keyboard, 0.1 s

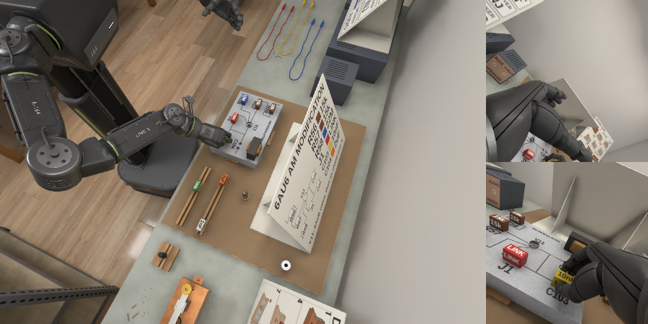R -83 750 432, 26 93 26, 91 -14 -39, 10, tips 14 29 104, 20 52 105, 6 51 104, -9 36 47, -18 35 43. L -71 492 681, -6 -12 -99, -98 -18 8, 81, tips 13 10 103, 18 -89 104, 3 -89 105, -11 -90 102, -24 -88 86. Base. Camera 820, -2 91 41, 100 2 0

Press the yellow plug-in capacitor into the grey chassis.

R> r2 s1 x10 L> d1
